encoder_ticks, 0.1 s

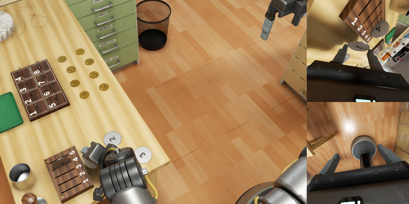R joints 140 -4 -113 91 -61 49 -172, 456 21 272, 0 0 -100, 0 -100 0, 110. L joints -28 72 40 110 -61 -27 29, 464 643 55, 67 19 -72, 58 47 67, 57. Torso joints 617. Camera 17 697 889, 51 -29 -81, -50 -87 0
3638,1998,763,3080,1351,2609,87,110,1724,2872,2502,3299,1355,1742,2382,57,617

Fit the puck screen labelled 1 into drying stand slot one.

3639,1999,763,3080,1351,2609,87,110,1682,2837,2591,3262,1345,1799,2060,47,617
